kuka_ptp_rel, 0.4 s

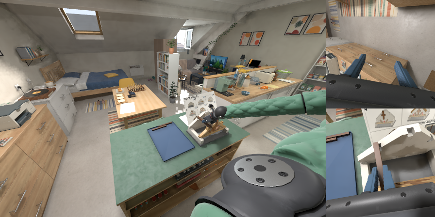R joints 53 109 -84 119 -128 28 46, 505 -755 1035, 58 -16 -80, -17 -98 7, 13. L joints 54 85 -69 137 -131 59 -46, 597 390 1098, 57 -8 -82, -77 28 -57, 70. Torso joints 828. Base. Camera 128 -54 1609, 68 -50 -53, -59 -81 0

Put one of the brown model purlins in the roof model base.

R: PTP_REL {A1 1.39, A2 -1.32, A3 -1.73, A4 2.27, A5 -13.98, A6 8.50, A7 5.25}
R: GRIP(0.0)
